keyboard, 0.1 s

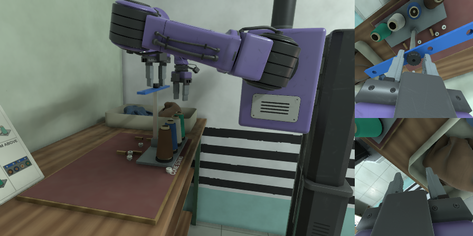R 20 155 1075, 0 100 0, -69 0 73, 50. L -77 69 829, 0 100 0, -78 0 -62, 40. Base. Camera 341, 1 23 97, 100 -3 0

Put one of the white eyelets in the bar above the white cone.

L> q11
